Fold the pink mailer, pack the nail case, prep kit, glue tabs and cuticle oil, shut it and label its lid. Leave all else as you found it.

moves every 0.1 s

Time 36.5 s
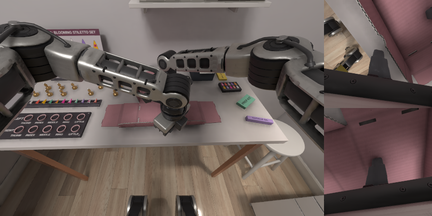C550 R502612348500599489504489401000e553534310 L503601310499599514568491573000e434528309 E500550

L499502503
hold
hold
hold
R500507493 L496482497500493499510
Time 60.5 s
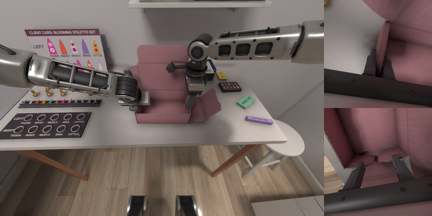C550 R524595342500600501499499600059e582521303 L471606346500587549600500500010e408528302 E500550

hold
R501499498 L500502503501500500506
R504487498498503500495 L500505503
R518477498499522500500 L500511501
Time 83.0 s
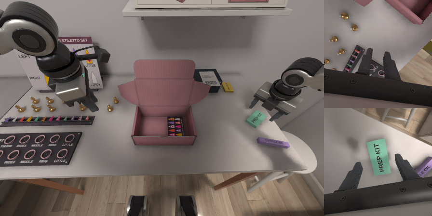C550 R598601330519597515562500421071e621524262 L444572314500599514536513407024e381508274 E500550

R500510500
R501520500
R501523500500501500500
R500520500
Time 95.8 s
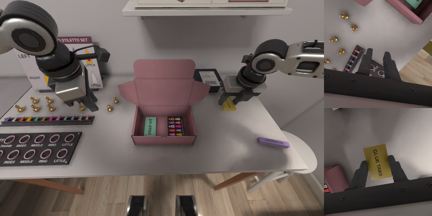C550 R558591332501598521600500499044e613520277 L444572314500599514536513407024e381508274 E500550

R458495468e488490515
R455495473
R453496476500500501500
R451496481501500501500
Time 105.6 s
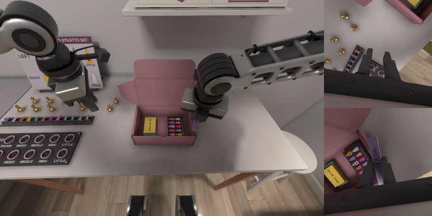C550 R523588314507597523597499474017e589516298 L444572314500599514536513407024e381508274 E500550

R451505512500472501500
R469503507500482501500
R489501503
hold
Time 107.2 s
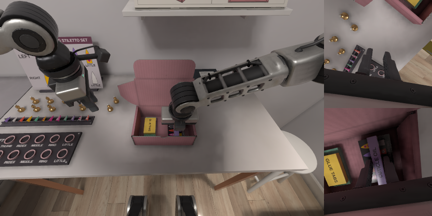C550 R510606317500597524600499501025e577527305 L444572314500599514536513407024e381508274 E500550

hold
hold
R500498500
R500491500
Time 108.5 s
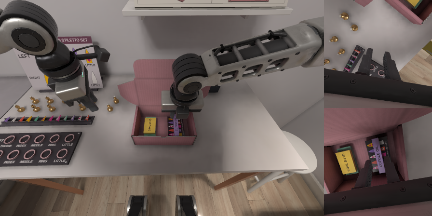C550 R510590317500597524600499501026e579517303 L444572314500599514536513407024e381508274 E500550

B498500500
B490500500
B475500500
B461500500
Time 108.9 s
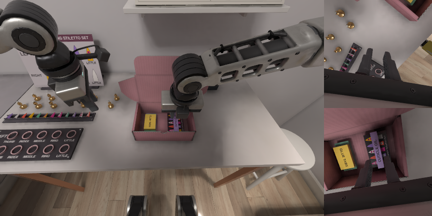C550 R510590317500597524600499501026e579517305 L444572314500599513536513407024e381508275 E500550

B454500499
B457500499
B469500500
hold
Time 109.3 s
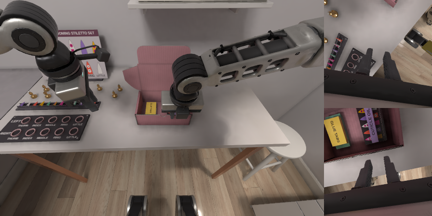C550 R510590318500597525600499501026e579518305 L444572315500599514536513407024e381508275 E500550

hold
hold
hold
hold
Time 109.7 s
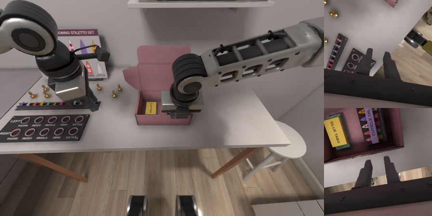C550 R510590317500597525600499501026e579517303 L444572314500599514536513407024e381508274 E500550

hold
hold
R497481507499486497494
R494462515498471494489
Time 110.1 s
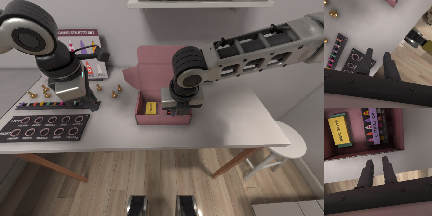C550 R509584319500597524599497514015e579516303 L444572314500599514536513407024e381508274 E500550

R492455523498465493500
R491458527498465494494
R490460530498465494500
R490460530498465493500
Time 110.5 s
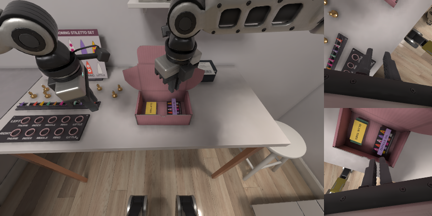C550 R505567331498598520579489561009e577509302 L444572314500599514536513407024e381508274 E500550

R491460529499465493500e483485501
R491460529499465493492
R490461531498464493500
R489465534498464493500
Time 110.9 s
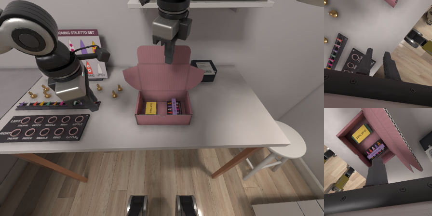C550 R501550344498599516537486592000e568504303 L444572314500599514536513407024e381508274 E500550

R490472539499465493500
R491479540499468494500
R495489526499480496500
R499497510500492498500
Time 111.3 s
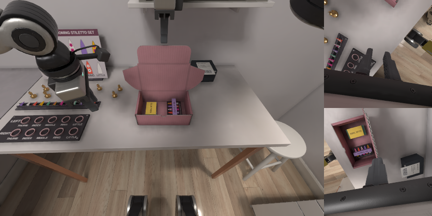C550 R498542356500599513500487599000e553503305 L444572314500599514536513407024e381508274 E500550

hold
hold
hold
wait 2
R500500501
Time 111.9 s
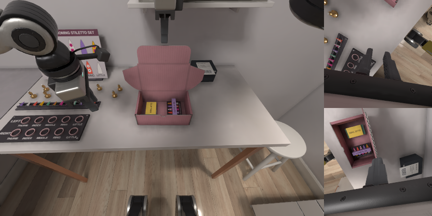C550 R498542357500599514500486599000e553503305 L444572314500599514536513407024e381508274 E500550

hold
hold
hold
R500506500500500501500
R500510500
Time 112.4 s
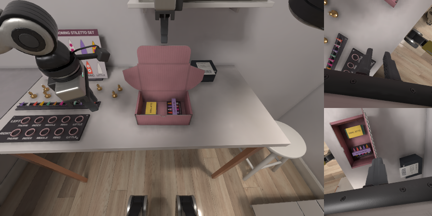C550 R498543357500599514500486599000e553503305 L444572314500599514536513407024e381508274 E500550

R500510499
R500505497501500500500
R500503491e508496498
R500504486
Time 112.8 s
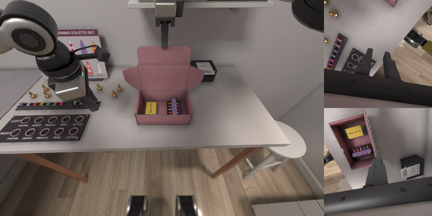C550 R498545355500599515500485599000e555504305 L444572314500599514536513407024e381508274 E500550

R500505483500500500500
R500507481501500500500
R500510480503500500500
R500514479505500500500
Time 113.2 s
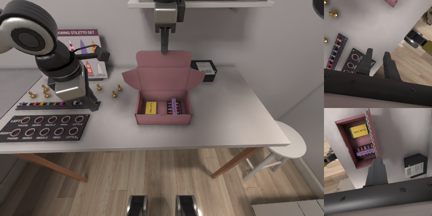C550 R498546347499598518500482598000e561502304 L444572315500599514536513407024e381508274 E500550

R500520479507500500500
R500527480508500500500
R500536484511500499500
R500538489514500500500e509505500
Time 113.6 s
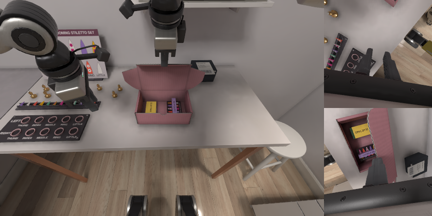C550 R498554339500595532500468595000e568503303 L444572314500599514536513407024e381508274 E500550

R500535494514500500500
R500531499512500500500
R500525503508500500500
R500515505504500500500
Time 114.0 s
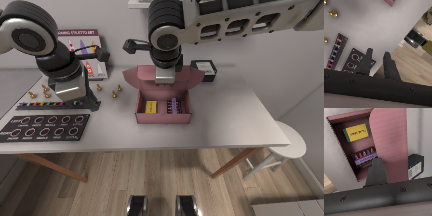C550 R498567338500588548500452588000e569506304 L444572314500599514536513407024e381508274 E500550

R500493502497500500500
R500472498490500500500
R500458502485500500500
R503458507484499501510
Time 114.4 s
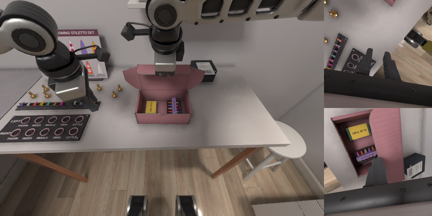C550 R498560338500591541500459591000e568504303 L444572314500599514536513407024e381508274 E500550

R518468507487499504509e515493493
R535480504491499507510 L501499503500501499500
R545489504492498508500 L507491520500505496500
R547497506492498508508 L513484538499510493504
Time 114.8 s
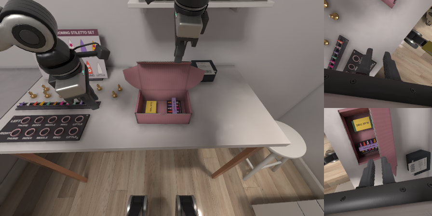C550 R510548341491597522500478597015e580504299 L445571318503599514533512406024e381508275 E500550

R545504510492499508500 L516482548498513491500
R543510514493499508507 L517483550498513490500
R538517519494499508500e523518490 L517484550499513490500e522499524
R531525523494499508500e514518495 L517487550499513491500
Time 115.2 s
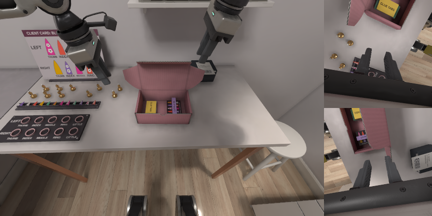C550 R528551346479597512501488599031e594512294 L452563338518598509516506401028e389508284 E500550

R523532524494499508500 L520496547499513491500
R516535521494499508500 L521506540499512491500
R508523513496499505500 L514508524500507494500
R502508505
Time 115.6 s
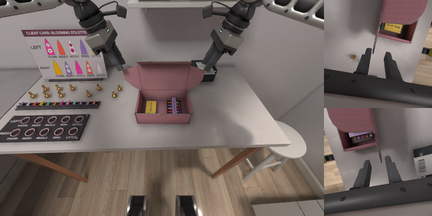C550 R536564355469595503500497600031e595520294 L460564354531595502500502400028e400512294 E500550

hold
L499500499501500500500
R500502500500501500496 L500502501500500500497
R497508502500503500500 L502508504500498500500
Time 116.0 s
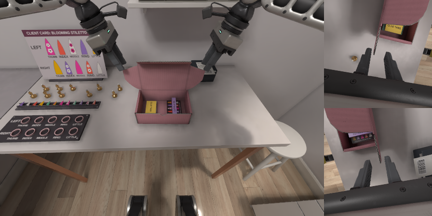C550 R536564355469595503500496600026e595520295 L460564355531595503500504400026e400512295 E500550

R495514504500506500494 L504514506500496500495
R494516504 L505517505
R495514502 L504515503
R497510500 L503510501
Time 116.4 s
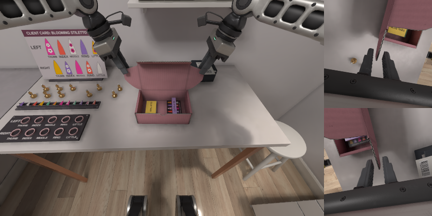C550 R533570356469595505505497600020e594523296 L462570357531595504504503400021e402515296 E500550

R498506499501501500480 L502506500500498500480
R499502497501508500500 L501503497500492500500e496495496
R499501494500516500500 L501501493500484499500
R497502490500525501500e511492491 L502501490500475499500
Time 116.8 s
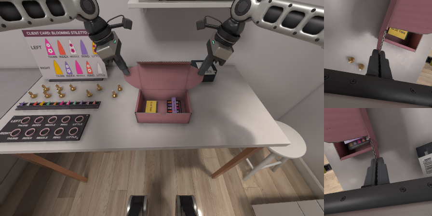C550 R533571355469595509517496599002e596523295 L462571355531595508516504401002e400514295 E500550

R496502487500531501500e512492490 L504502487500469499500
R493502485499537501500e509493492 L506502486500464499500
R491502486499541501500e502491497 L509502486499460499500
R489502488499542501500 L511501488499457498500
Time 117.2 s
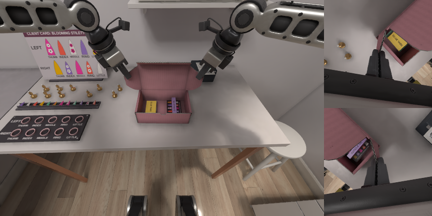C550 R530572349476594524564496577002e600520291 L465572350524594523562503422002e397508291 E500550

R487502490499542502500 L513501490499457498500
R485502492499542502500 L514501492499458498500
R485502493499542502500 L515501493499458498500e527482510
R484503494501541502500 L515502494502459498500e531483511
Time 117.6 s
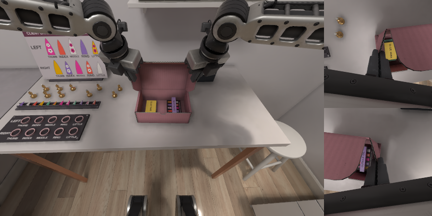C550 R526572346490593534594498533002e594516295 L469572346511594533594501466002e405501294 E500550

R486505493506537503500 L514504493506463497500e529486509
R492511488517523502500 L507511488517477497500
R498517482526508501500 L501517482526491499500
R501522480531501500500e498510503 L499521480531499500500
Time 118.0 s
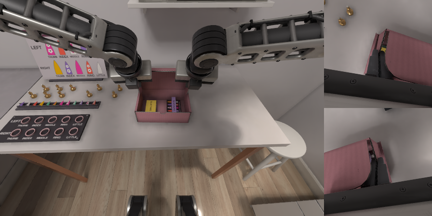C550 R521575341504582557600502491002e589516298 L474576341497582557600499507002e413497296 E500550

R502524483531499499500e489517508 L498523483532501500500
R502525486531499498500e481529513 L499524486531501500500e522543524
R502526488531499498500e475539514 L500524489531501500500e519566524
R501522491527499499500e476541511 L500521492527501500500e513569517
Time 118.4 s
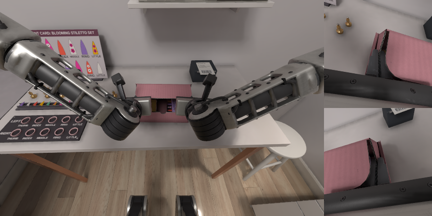C550 R521585334503548588600503495002e582527303 L474586334499548588600497503002e421514305 E500550

R500517494520499499500e486539504 L499515494520501500500e507554507
R501510497512499499500e495527499 L499508497512501501512e502533503
Re500513498
hold
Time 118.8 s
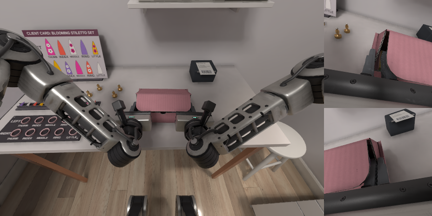C550 R521590332502529596600503497002e578538304 L473590333500529596600497501014e423530307 E500550

L500500501500500500500
L500499495e497505499
L500495482e494515497
R500501500501500500500 L502493474e492521497
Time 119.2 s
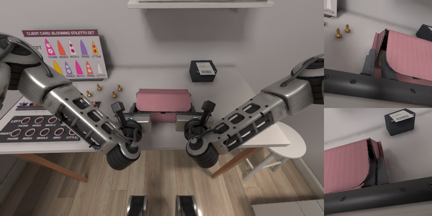C550 R521590332502529596600503497002e579539303 L473590331500529596600497501014e422533306 E500550

L506495475499501501500e497523497
L510498478499503502500e497526496
L513499479499503502500e485548486
L512498479499503502497e476568471
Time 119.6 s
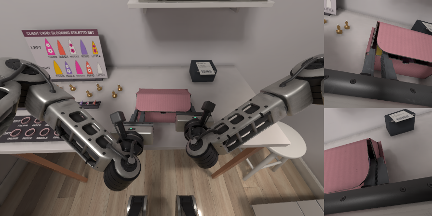C550 R521590332502529596600502497002e578539304 L477588319502531595600499498014e419546303 E500550

L518490477498504504500e485574463
L528480477497507507500e504571460
L533471491496510509500e517551472
L532467509495511510500e522524490
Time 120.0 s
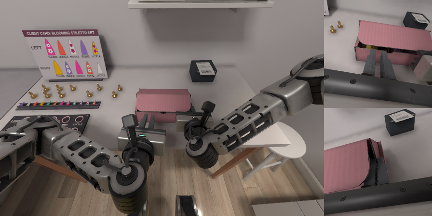C550 R521590333502529596600502497002e578539304 L488580312507537593599508489011e418574289 E500550

R500500500 L528470526494513511500e516498508
L522476536492514512496e505481517
L515484543491515514500e494473518
L511492547490517515500e489471515
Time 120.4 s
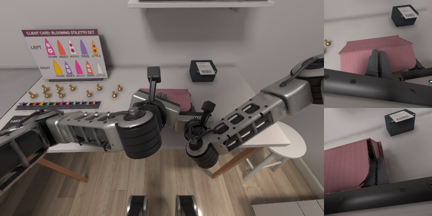C550 R521590332502529596600502497002e578539304 L497570326517549585592523468004e422569294 E500550

L507501548488518516500e487471513
L503508548486519517495
L500516547484520518500
L498523544483522519500
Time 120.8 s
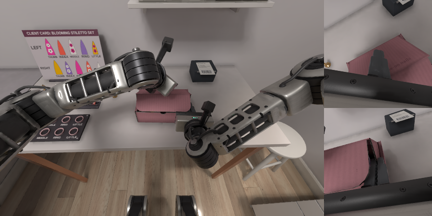C550 R521590332502529596600502497002e578539304 L499573346524570567572534440000e418557299 E500550

L497529539483523520500
L497534534483524521500
L497538528482524521500
L497539523482524521500
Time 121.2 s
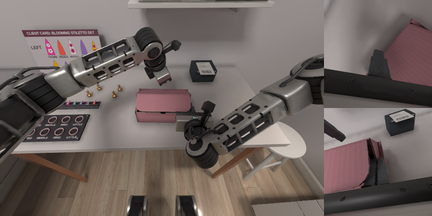C550 R521590332502529596600502497002e578539304 L498586361518590539536530412000e426550304 E500550

L498538515484523521500
L499535509486522519500
L499526505489516514500
L499513502495508508500
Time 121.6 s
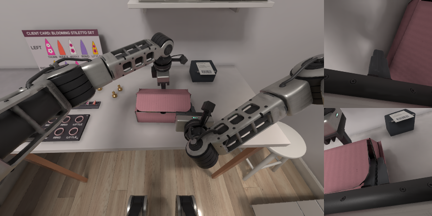C550 R521590332502529596600502497002e578539304 L498600365502599515502515401000e445546306 E500550

hold
hold
hold
L500506499500500500500
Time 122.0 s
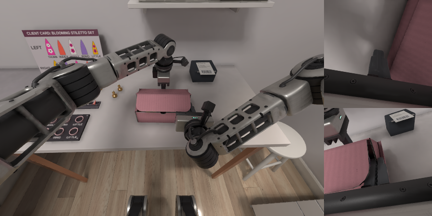C550 R521590332502529596600502497002e578539304 L498601365500599514499514401000e447546306 E500550

L501512496500501499500
L500512495
L500507496
L500504497
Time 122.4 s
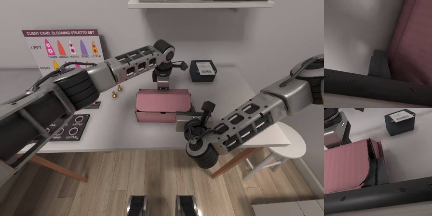C550 R521590332502529596600502497002e578539304 L498605364501599514498514401000e445548306 E500550

L500503499
hold
R500499500500500500512
hold
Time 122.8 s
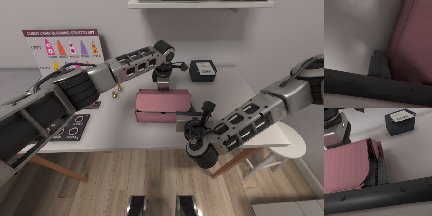C550 R521590332502529596600502497002e578539304 L498605363501599514498514401000e445549306 E500550

hold
hold
R500500498
R500497488e504510497
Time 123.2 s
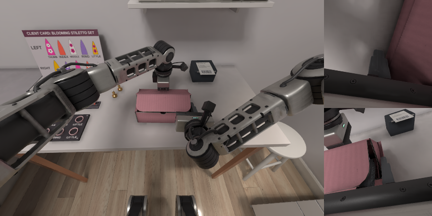C550 R521590332502529596600502497014e578539304 L498605363501599514498514401000e445549306 E500550

R498494476498500500500e506521493
R489494467488500500503e500517497
R478495464476500500495e488507503
R470492466470500500500
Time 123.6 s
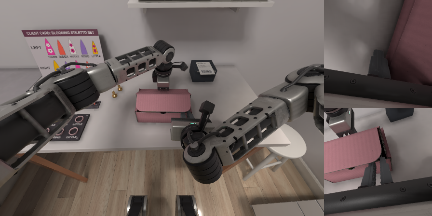C550 R515587318502551586600502497008e578544303 L498605363501599514498514401000e445549306 E500550

R467487472470499500496e476494509
R468480483471499500500e477473512
R472473494472499500495e483453510
R479469506474500500500e496447505 Le499501500
